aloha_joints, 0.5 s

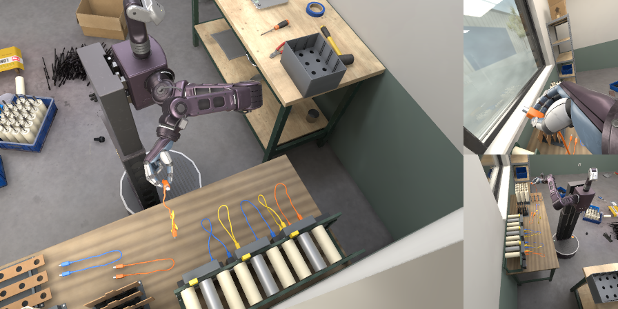R joints 118 40 31 127 -83 -61 15, -97 -525 1401, -7 -85 -53, -100 9 0, 10, tips 12 28 104, 20 51 105, 5 50 105, -9 36 47, -18 36 43. Torso joints 760. Base. Camera -185 -903 2232, 30 38 -87, 86 -50 8
[2.057, 0.691, 0.547, 2.218, -1.443, -1.066, 0.270, 0.13, 0.012, 0.028, 0.104, 0.020, 0.051, 0.105, 0.005, 0.050, 0.105, -0.009, 0.036, 0.047, -0.018, 0.036, 0.043, 0.760, 0.000, 0.000, 0.000]

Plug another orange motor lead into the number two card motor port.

[2.058, 0.691, 0.546, 2.218, -1.444, -1.067, 0.270, 0.00, 0.013, 0.042, 0.099, 0.019, 0.045, 0.103, 0.004, 0.042, 0.101, -0.009, 0.037, 0.046, -0.018, 0.036, 0.043, 0.760, 0.000, 0.000, 0.000]
